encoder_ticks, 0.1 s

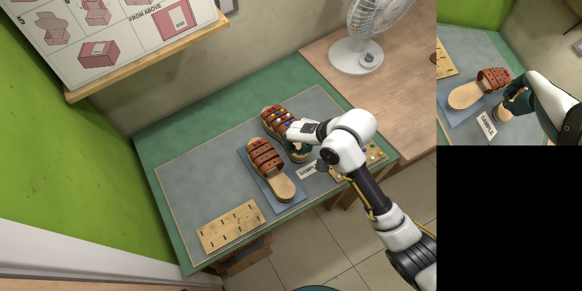R joints 30 15 97 27 -88 -13, 571 -274 161, 5 2 -100, 95 32 6, 5, tips 15 36 124, 23 55 125, 6 57 125, -10 41 59, -22 40 54. Torso joints 451. Base. Camera 338 22 896, 47 -16 -87, -58 -79 -17
2390,2215,3154,2350,1049,1902,5,15,36,124,23,55,125,6,57,125,-10,41,59,-22,40,54,451,0,0,2048

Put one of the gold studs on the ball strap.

2476,2144,3020,2281,1088,1863,0,14,42,122,23,53,125,6,55,124,-10,42,60,-22,40,54,451,0,0,2048
